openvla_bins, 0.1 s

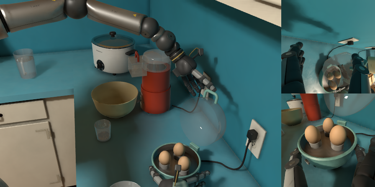R 117 269 888, 18 -23 96, 98 10 -16, 126, tips 0 -81 142, 23 103 128, 0 75 145, -23 94 135. L 241 -18 995, 64 77 8, 15 -1 -99, 126, tips 0 76 145, 23 -74 147, 0 -74 147, -23 -74 147. Camera 729, -1 -86 -51

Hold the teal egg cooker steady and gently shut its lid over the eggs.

128 128 128 128 128 128 250 128 128 128 128 128 128 128 128 128 128 128 128 128 128 128 128 128 128 255 128 128 128 128 128 128 128 128 128 128 128 128
